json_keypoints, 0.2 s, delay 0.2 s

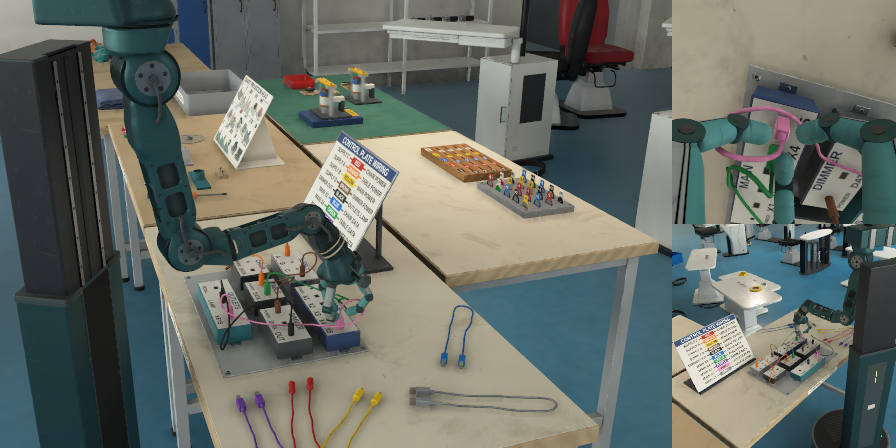R 394 206 897, 0 0 -100, -96 -27 0, 27, tips 0 -22 136, 19 11 136, -19 11 136. Base. Camera 681 -1324 1744, -18 91 -37, 98 19 0
{"arm": {"points": [394.3, 207.0, 1017.1, 416.4, 212.7, 897.0, 371.4, 200.1, 897.2], "thumb": [0.0, -21.9, 136.3], "index": [18.5, 10.7, 136.5], "middle": [-18.7, 10.8, 136.1]}, "base": [0.0, 0.0, 0.000]}

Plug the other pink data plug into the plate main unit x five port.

{"arm": {"points": [395.0, 206.6, 1069.0, 417.9, 212.9, 948.9, 371.4, 200.3, 949.0], "thumb": [0.0, -22.9, 136.4], "index": [19.3, 11.2, 136.7], "middle": [-18.9, 11.4, 136.0]}}
